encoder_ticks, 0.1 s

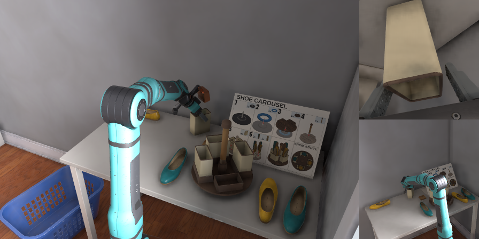R joints 7 4 111 -40 43 70, 746 -181 99, 38 -48 -79, 79 61 0, 78. Camera -599 -334 925, 83 17 -53, 20 -98 0
2127,2094,3312,1598,2539,2840,78

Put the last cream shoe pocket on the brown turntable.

2128,2094,3312,1599,2539,2838,42
